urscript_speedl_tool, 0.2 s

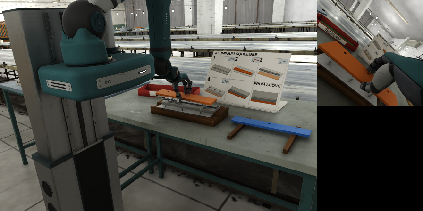R 93 331 1090, 18 95 24, 59 -30 74, 41, tips 15 19 124, 20 73 126, 3 76 126. Base. Camera 460, -2 33 94, 100 6 0

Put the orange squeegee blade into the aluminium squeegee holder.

speedl(in_tool([0.049, -0.025, 0.100, 0.33, 0.09, -0.02]), a=5)
rq_move(185)
set_thumb([0.000, 0.000, 0.000])
set_index([0.000, 0.000, 0.000])
set_middle([0.000, 0.000, 0.000])
set_base([0.000, 0.000, 0.00])
